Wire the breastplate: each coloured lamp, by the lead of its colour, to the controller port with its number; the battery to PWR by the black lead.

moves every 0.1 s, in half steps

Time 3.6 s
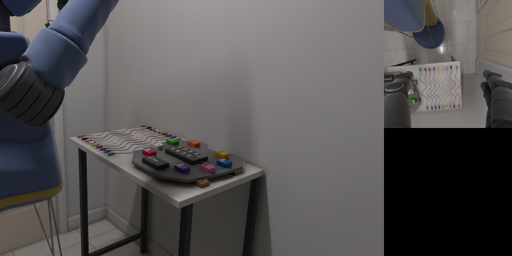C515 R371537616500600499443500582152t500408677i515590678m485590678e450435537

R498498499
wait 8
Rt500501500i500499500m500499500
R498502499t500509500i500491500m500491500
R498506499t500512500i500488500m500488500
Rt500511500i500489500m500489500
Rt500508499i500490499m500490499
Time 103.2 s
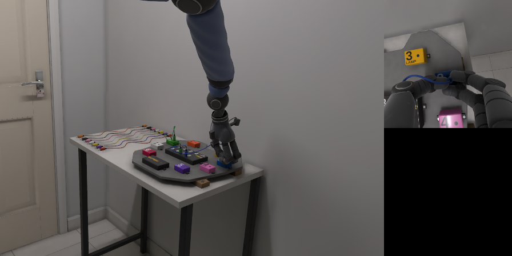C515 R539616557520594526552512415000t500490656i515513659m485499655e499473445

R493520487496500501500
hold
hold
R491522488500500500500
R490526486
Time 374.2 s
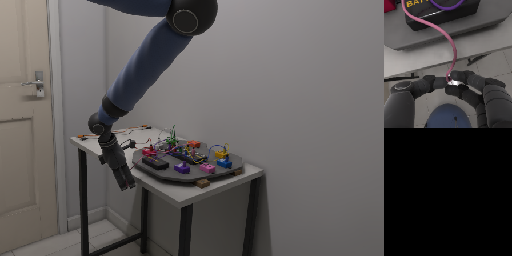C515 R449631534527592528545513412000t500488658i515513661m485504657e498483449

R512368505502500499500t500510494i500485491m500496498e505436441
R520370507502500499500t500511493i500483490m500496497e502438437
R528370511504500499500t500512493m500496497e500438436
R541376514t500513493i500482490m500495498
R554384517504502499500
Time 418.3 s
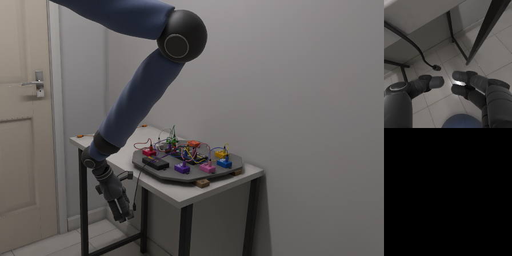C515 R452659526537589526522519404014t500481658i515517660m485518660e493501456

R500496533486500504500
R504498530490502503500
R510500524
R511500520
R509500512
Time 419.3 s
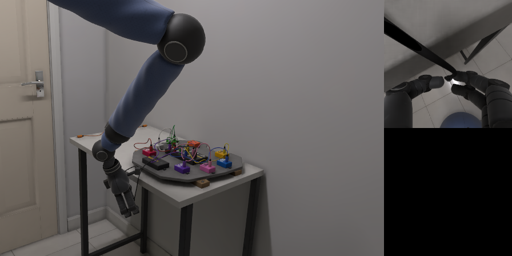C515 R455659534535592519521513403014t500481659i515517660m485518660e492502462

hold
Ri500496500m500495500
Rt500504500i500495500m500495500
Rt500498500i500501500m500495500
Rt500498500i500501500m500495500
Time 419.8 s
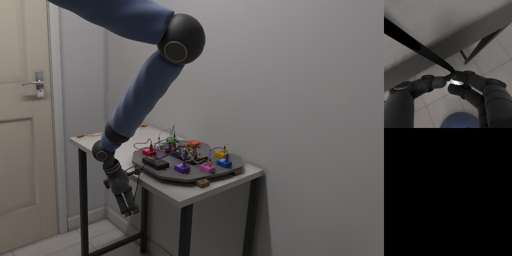C515 R455659534535592519521513403004t500485659i515514660m485510660e492502462

Rt500502498i500497498m500499499
Rt500509495i500492496m500496496
Rt500515492i500488494m500492494
Rt500514492i500487494m500491495
Ri500486493
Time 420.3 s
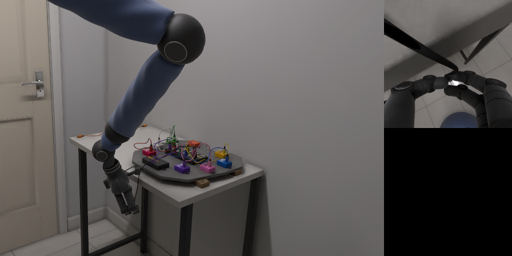C515 R455659534535592519521513403000t500489657i515514660m485502655e492502462

Rt500512493i500484492m500496498
Rm500496498
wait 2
R485482490
R474462478
R473426474
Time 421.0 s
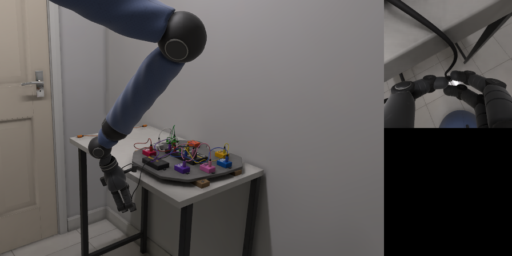C515 R453656532535592519520513403000t500489657i515514660m485502655e493501460

R478396479500498500500
R487372489500494500500e518434452
R495362495498488501500e518426450
R505360505500480500500e514418436
R510362508500474500500
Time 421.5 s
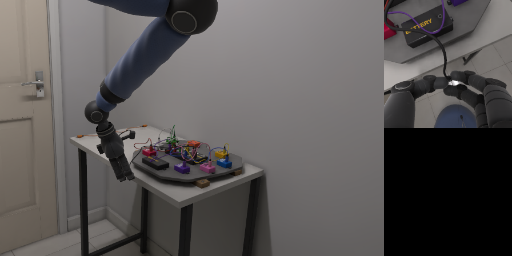C515 R450625530533592523529513405000t500489657i515514660m485502655e497484447

R518364514500468500500
R524364521500464500500
R528368530502462499500t500512493i500483491m500496498
R533374541504462499500
R540402566504464499500
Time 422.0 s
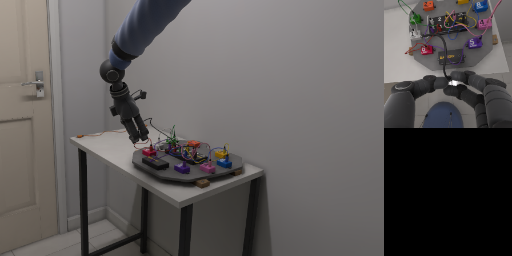C515 R458588538523591535560515421000t500489657i515514660m485501656e496466425

R548436582505466497500
R566496563505468497500
R581546524505474497500
R571578496504484499500
R548582485504492499500e497508495
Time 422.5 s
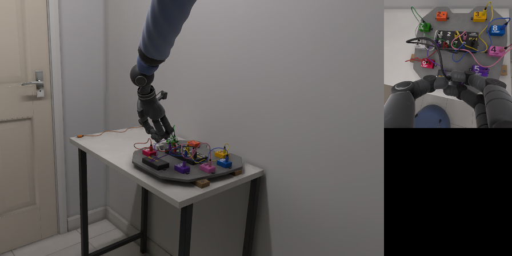C515 R475595548516590541576516436000t500489657i515514660m485501656e495464420

R524566490
R511544493
R501522496
hold
hold
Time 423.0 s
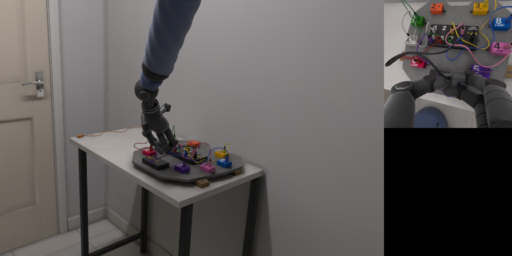C515 R478603547516589542576516437000t500489657i515514660m485501656e495466422

hold
Rt500512494i500482491m500496498
R498498499
hold
Rt500512493i500481489m500495497
hold
R497500497
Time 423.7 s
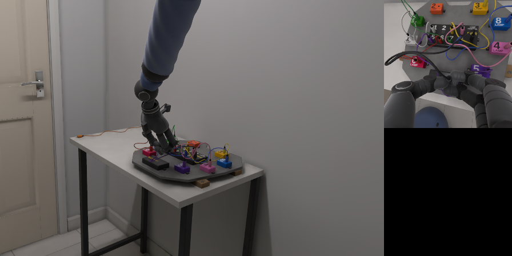C515 R478604547516589542576516437000t500489658i515514661m485501656e495466422

R497508490500502500500
R498516484
R498526484498502501500
R496528486501502502500
R496526493501502502500
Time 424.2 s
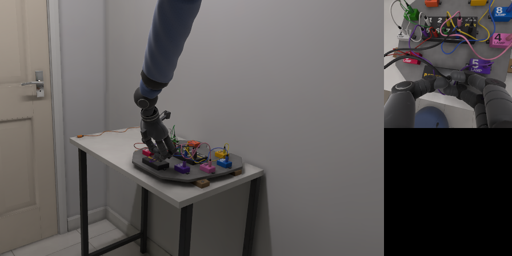C515 R478610544516589542575517436000t500489658i515514661m485501656e495468422

R497520497t500514491i500483492
R498514499
R498510499
R498506499
R498508499
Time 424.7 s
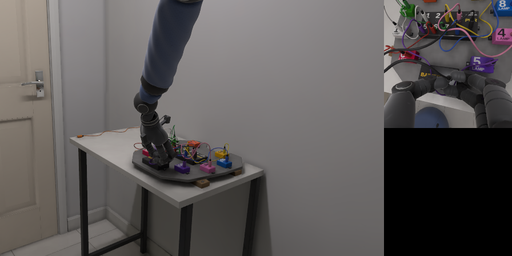C515 R478613544516589542574517435000t500490658i515514661m485501656e496469424

R498510499
R498510499
hold
hold
R498510499
R498512499t500520486i500478488m500490494
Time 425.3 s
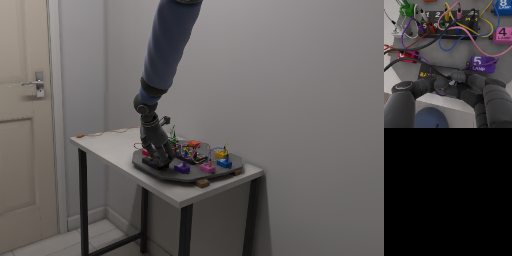C515 R478614544516589542575517435000t500490657i515514660m485501656e496470424

R498514499t500523483i500475486m500488492
R498516499m500488492
R497518497
R499520496
hold
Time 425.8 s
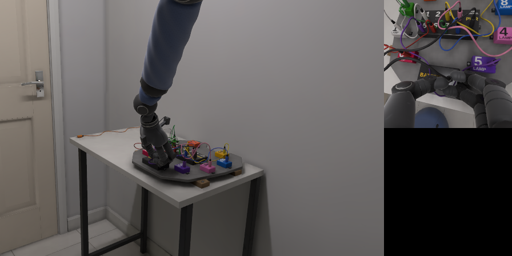C515 R478615544516589542575517436000t500490657i515513660m485500655e496470425

hold
R497522495492500502500
R498524492487500505500
R498526492485500506500
R497526490487500505500
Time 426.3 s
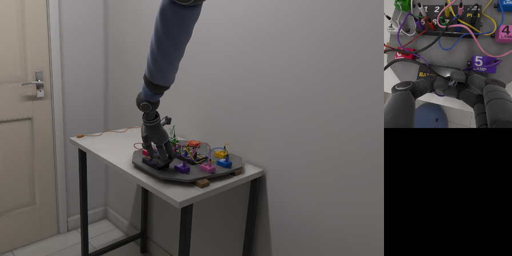C515 R478615544513592536575514435000t500490656i515513659m485499655e497470428

R497528490487500505500
R497528488488502503500
R497528488
hold
R496528486498500501500
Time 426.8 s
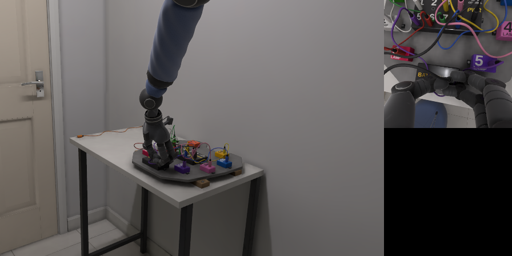C515 R478615544511595529574512434000t500490656i515513659m485499655e497471432

hold
hold
R496530485
R495534483500500500500
R495536483
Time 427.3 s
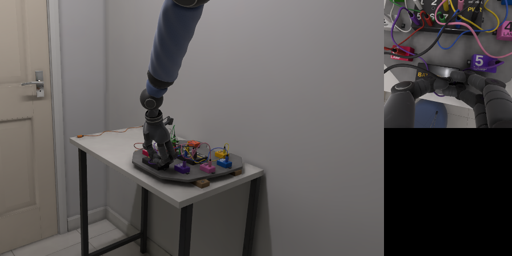C515 R478616544510595529574512434000t500490656i515513659m485499654e497471432

R493540481
hold
hold
R496524491
R498508499e502500506
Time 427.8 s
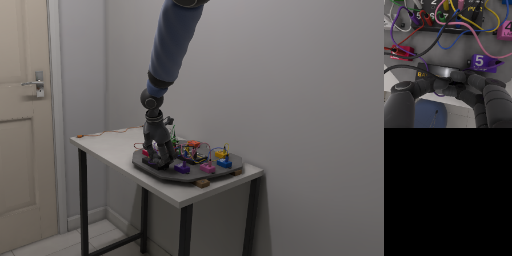C515 R478616544510595528574512434000t500490656i515513659m485499654e497471433

R498500499e502492501
R498492499e501492496
R498492499
R498492499
hold
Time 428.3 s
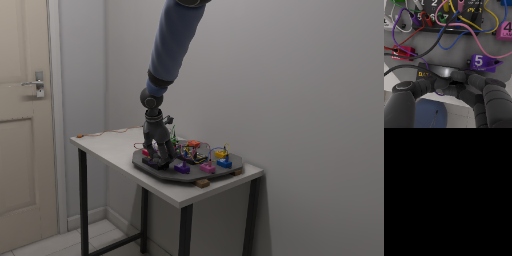C515 R478615544510595529574512434000t500491657i515514661m485499656e498470432

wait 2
Rt500520485i500476486m500491493
Rt500509492i500486492m500501498
Rt500496500i500499498m500513503
Rt500490501i500503499m500518504
Rt500490502i500504499m500518505
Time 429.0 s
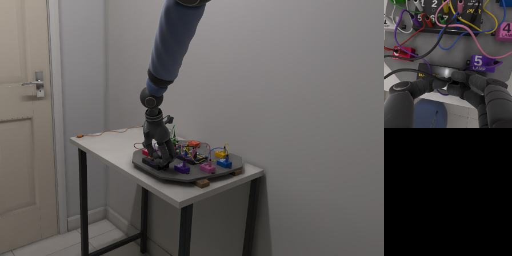C515 R478614544511595529574512434002t500487658i515515661m485508658e498470432

Rt500491501i500503499m500515503
Rt500497500m500511502
Rt500501500m500509503
Rt500502500i500499500
Rm500505503
hold
Rm500504504
Rm500503504
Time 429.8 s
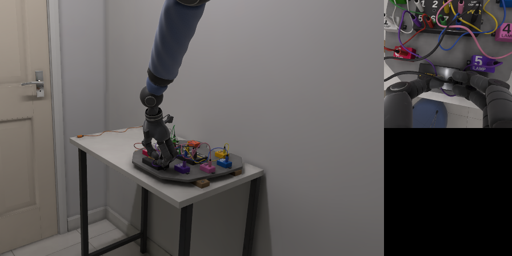C515 R478614544510595529574512433015t500481659i515517660m485520659e498470433

R498490494
R495472489m500503504
R491444473m500500501
R483416451m500496498
R474400441499500502500
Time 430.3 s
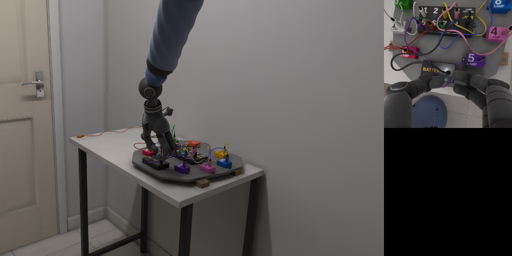C515 R477604539511595529574512433015t500481659i515517660m485521662e496465423

R463396452498504507500
R445414494494506510500m500498499
R424448551491508513500
R409478594487508514500e533524642
R404494608485508514500e532526667
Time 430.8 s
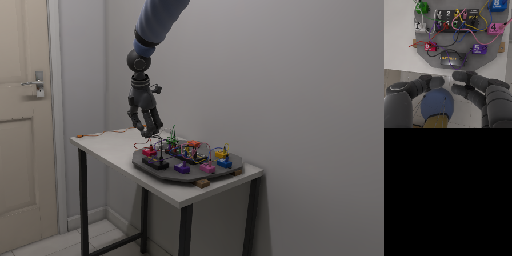C515 R461586542504597524569515429013t500481659i515517660m485518660e497463429

R404494608487510514500e521524666
R405494602487510514500e508522665
R404494598487510514500e499520662
R404494600485512514500e492520657
R407496601485512514500e480522654
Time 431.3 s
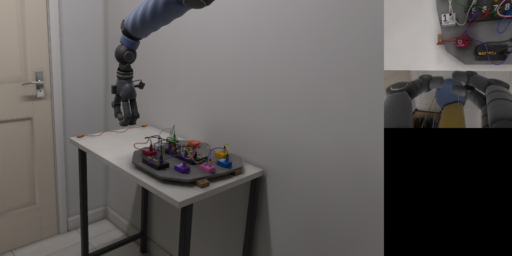C515 R437586569493599512560514421013t500481659i515517660m485517660e500469472

R407496603485512514500e471520650
R405498603483512515500e464518646
R407498601483512515500e456518640
R407496601485512514500e450514633
R407494601485512514500e443490637
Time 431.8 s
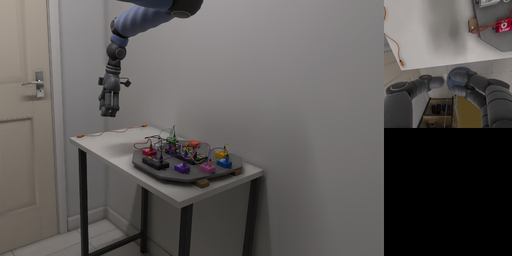C515 R413586596481598499549508413013t500481659i515517660m485517660e490473511

R407494601485512512500e436484635
R409494602484512510500
R407504601484510510500e421512618
R406512599485510512500e413500618
R413530595486510510500e407508611
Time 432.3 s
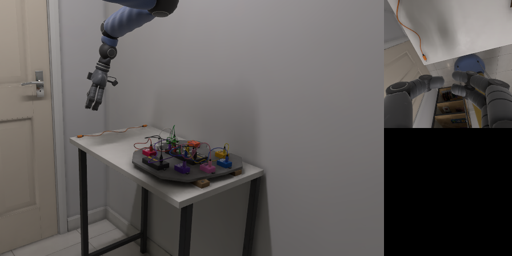C515 R391586619471595487541500409013t500481659i515517660m485517660e470471546

R422554589487510507500
R432584572487510507500
R448602555489508507500
R465608538491506504500
R477604525493506504500
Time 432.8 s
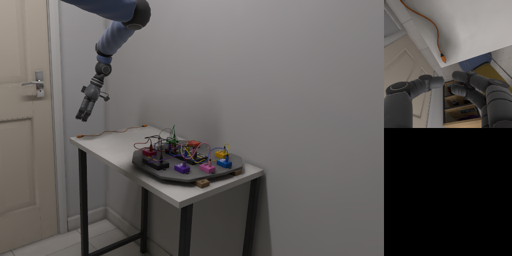C515 R373608640462589477533490406013t500481659i515517660m485517660e445485567

R485584514
R491558506
R495530503
hold
R499502498
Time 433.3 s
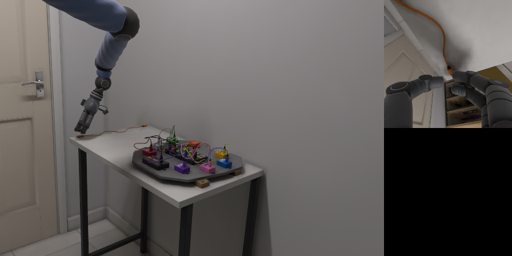C515 R371621643460588476532489406013t500481659i515517660m485517660e437494570

hold
hold
hold
hold
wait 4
R499506496
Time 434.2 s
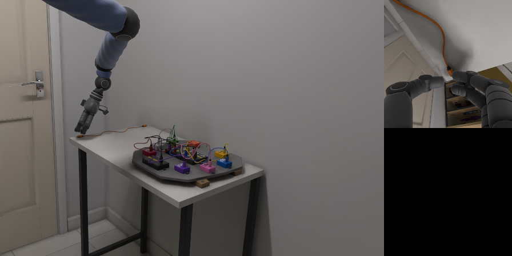C515 R371622642460589476532489406013t500481659i515517660m485517660e437494570

R501514496500498500500
R500518494
R499518496500498500500
R499514496
R497510497
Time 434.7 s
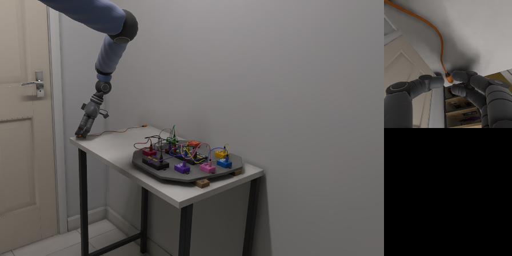C515 R371626641460589476533489406013t500481659i515517659m485517660e436496570

hold
Ri500501502
Rt500505500i500497502m500495500
hold
Rm500495500
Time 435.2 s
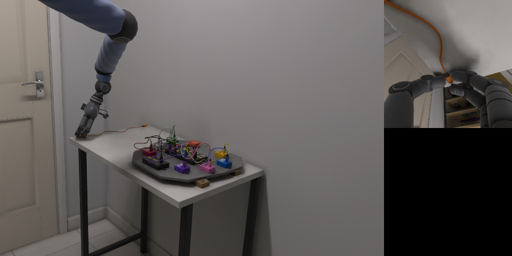C515 R371626641461589476533489406008t500485659i515516658m485514660e436496570

Rt500504500i500497502m500495500
Rt500504500i500497502m500495500
Ri500497502m500495500
Rt500500499i500500501m500499499
Rt500501497i500498500m500499498
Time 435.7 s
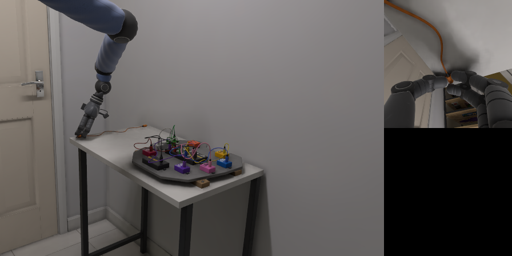C515 R372626641461589476533489406001t500488659i515515659m485508660e436496570

Rt500504496i500497499m500498497
Ri500496499
Rm500498499
R498502501
Rt500503499
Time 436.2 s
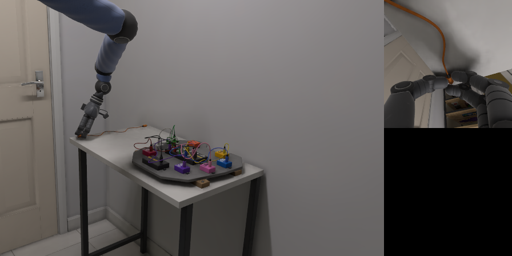C515 R371626641461589476533489406000t500489657i515516658m485506657e436496570

hold
Ri500495500
R495496497502498499500m500499500
R492484494505498497500
R481480484513500488500t500504498i500494499
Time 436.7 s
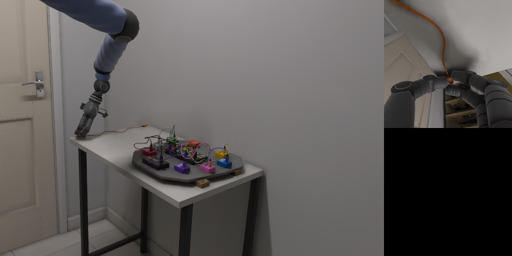C515 R371626641462590477534490406000t500489658i515515659m485505657e437495570

R468482471523500475500t500502499i500496499m500500501
R458488459531498467500t500503499i500496498
R456492458536498464500
R459500461536498464500
R460510465535498462500e480494518
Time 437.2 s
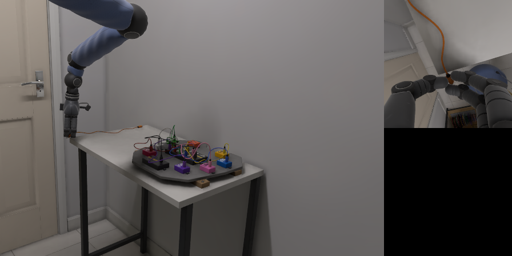C515 R362624632492600505534507406000t500489658i515514660m485505658e445491565

R468524471534498462500i500495497e463504526
R476536479532498465500m500499500e448520530
R486540485525498471500t500504498i500494497
R491534490517498479500
R497520497509500487500
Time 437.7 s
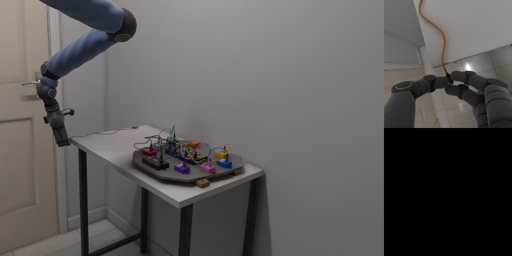C515 R358632629515595526539518410000t500489658i515514660m485505658e435495571

R498508499504500493500t500503498
hold
hold
Rt500503499
Rt500501499i500497498
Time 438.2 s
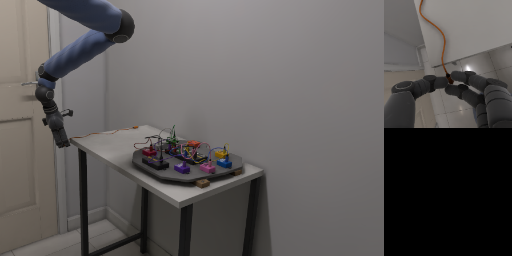C515 R358633629518594528540519410000t500489659i515514660m485504658e432496572

Rt500500499i500499500
Rt500498500i500502500m500502500
Rt500497500i500503500m500503500
Rt500496500i500505500m500505500
Rt500494500i500505500m500510501
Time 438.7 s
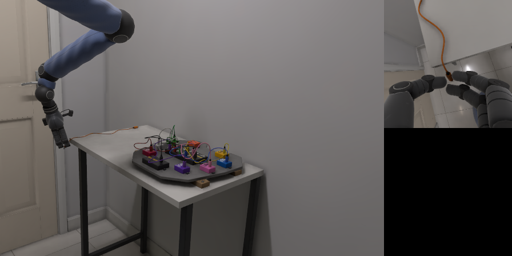C515 R358633629518594528540519410005t500485658i515518660m485508658e432496572

Ri500502500m500509501
Ri500499500m500508502
hold
hold
hold
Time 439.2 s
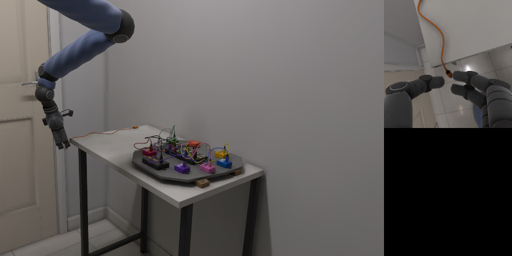C515 R358633629518594528540519410013t500481658i515518660m485517660e432496572

hold
R499496496494496508500
R498496494485490514500
R500494494477484525500
R500494492473480532500
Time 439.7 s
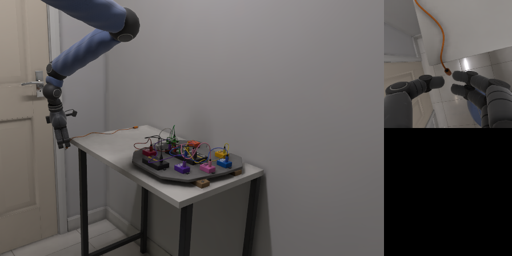C515 R358633627504598517545514412013t500481658i515518660m485517660e438495569

R502492491472478534500
R500492494472480534500
R499492496478484528500
R499496498487488520500
R498496499493494512500
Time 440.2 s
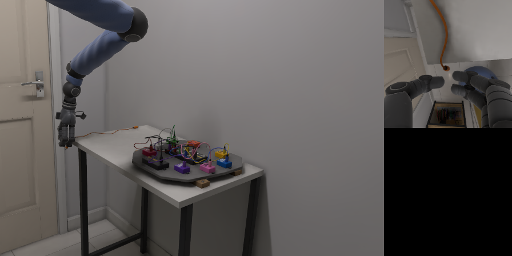C515 R358632626480598498555510417013t500481658i515518660m485517660e446494564

hold
R499498498
hold
hold
hold
R499504504501500498500
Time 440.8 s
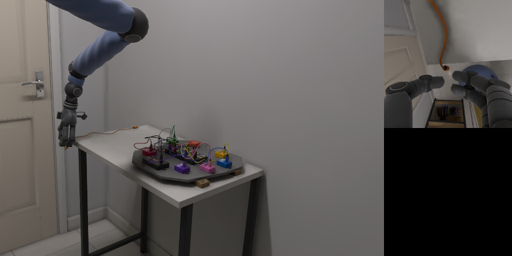C515 R358632626479598498555510417013t500481658i515518660m485517660e446494563

R503512510505500495500
R504514514505500495500
R504514514503500495500
R501508510
R500506506
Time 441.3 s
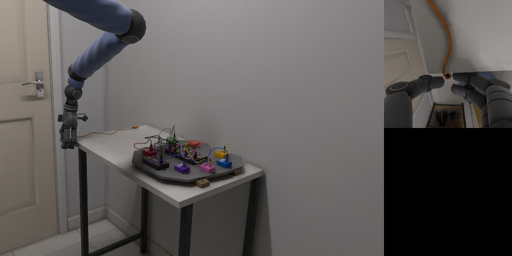C515 R359636629482598500555510417013t500481658i515518660m485517660e444496564

hold
hold
hold
Rt500506500i500495500m500495500
hold
